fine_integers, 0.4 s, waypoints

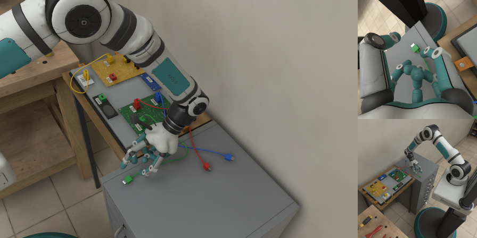R 457 -151 49, -61 14 -78, 76 -17 -63, 55, tips 0 -66 147, 22 -6 147, -9 -15 110, 14 -18 86, -22 -6 146. Base. Camera 124 -575 853, 50 44 -74, 71 -70 6
45719,-15132,4856,-19931,-15935,5605,5499,0,-6568,14682,2153,-642,14715,-947,-1511,10954,1363,-1849,8590,-2167,-636,14639,0,0,0

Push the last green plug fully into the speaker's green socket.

44339,-14290,3135,-18654,-17538,6163,5683,0,-6567,14680,2183,-585,14707,-1334,-1816,9807,1271,-1718,9297,-2241,-572,14586,-8,-9,0
